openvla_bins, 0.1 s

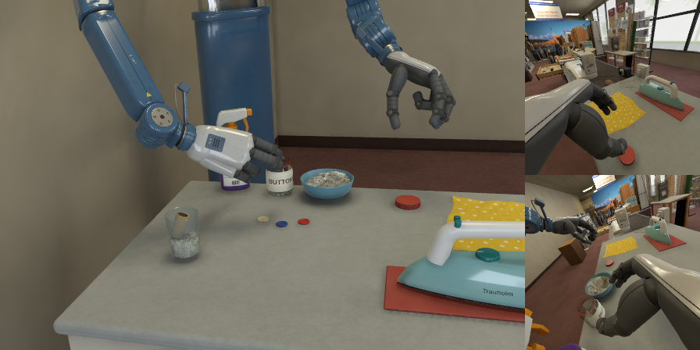R -13 -42 1391, 46 27 84, 85 16 -51, 90, tips 22 11 176, 34 122 178, 9 122 178, -14 57 94, -31 56 85. L 371 -132 1357, -10 98 -19, -85 1 53, 73, tips 22 -20 177, 33 -114 178, 9 -114 178, -14 -57 93, -30 -56 84. Camera 1468, -5 -93 -36

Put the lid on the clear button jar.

132 134 135 128 124 125 168 128 128 128 128 128 128 128 128 128 128 128 128 128 128 128 125 137 130 139 130 119 147 128 128 128 128 128 128 128 128 128 128 128 128 128 128 128
